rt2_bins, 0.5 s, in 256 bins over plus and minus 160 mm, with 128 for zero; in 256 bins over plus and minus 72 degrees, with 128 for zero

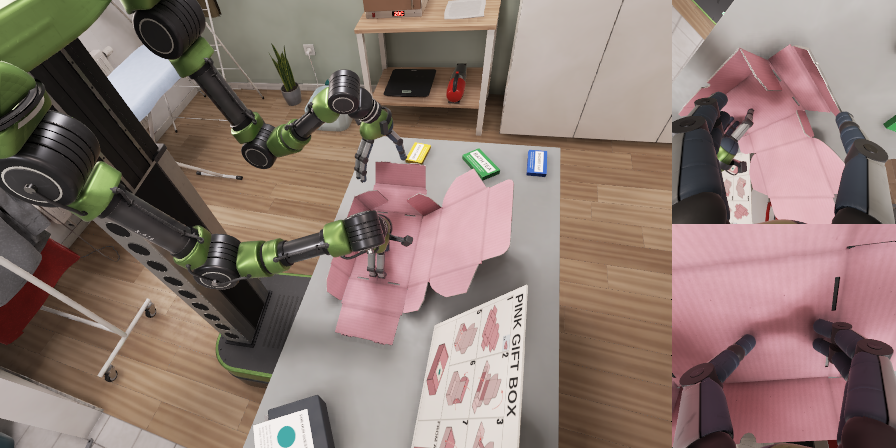R 549 -39 899, 0 0 -100, -9 -100 0, 64, tips 0 -41 146, 12 40 147, -12 40 147. L 532 175 1036, 7 -24 -97, 72 68 -12, 121, tips 0 69 147, 12 -69 148, -12 -69 148. Base. Camera 709 -564 1769, -28 57 -78, 96 21 -19

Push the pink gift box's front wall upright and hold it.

0 128 128 128 128 128 128 122 128 128 128 128 128 128 128 128 128 106 75 102 126 131 74 24 128 124 128 128 131 128 128 131 128 128 128 128
